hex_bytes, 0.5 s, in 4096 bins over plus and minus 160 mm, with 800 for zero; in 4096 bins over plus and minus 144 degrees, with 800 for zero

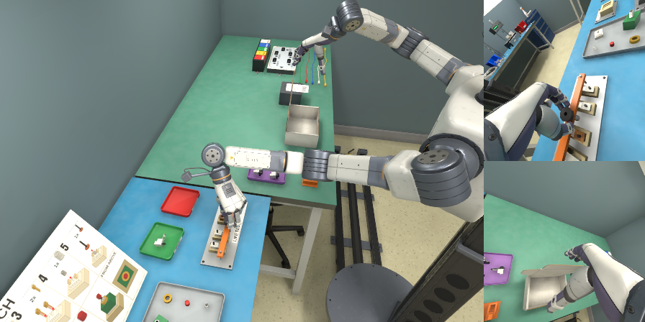R 246 512 1074, 0 100 0, -76 0 66, 96, tips 15 -12 123, 21 106 124, 4 106 125, -13 107 122, -28 104 102. L -41 817 616, 0 100 0, -53 0 85, 30, tips 12 -22 124, 24 -67 125, 6 -67 125, -10 -43 56, -22 -42 51. Camera 886, 0 67 74, 100 0 0

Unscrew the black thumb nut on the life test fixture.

7FD80180080080080000080080080080080080080080080080080080080080080080780D8037FE801B2C9F98167EE8008017DA80080D7CD800808818882807818861
